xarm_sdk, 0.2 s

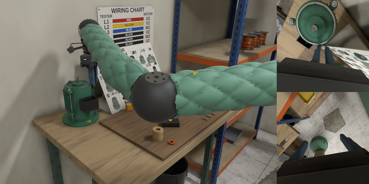R 686 -277 1133, 0 0 -100, 0 -100 0, 110. L 623 879 974, 0 0 -100, 84 -54 0, 16. Base. Camera -301 958 1296, 89 -27 -38, -29 -96 0
right.set_servo_cartesian([685.5, -276.5, 1133.4, 179.9, 0.1, 0.0])
right.set_gripper_position(850)
left.set_servo_cartesian([623.4, 879.0, 974.2, 179.9, 0.1, 57.3])
left.set_gripper_position(123)
base.move(0.0, 0.0, 0.0)

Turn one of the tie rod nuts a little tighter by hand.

right.set_servo_cartesian([685.8, -276.4, 1133.3, 179.9, 0.1, 0.0])
left.set_servo_cartesian([624.8, 878.7, 973.9, 179.9, 0.2, 67.8])
left.set_gripper_position(185)
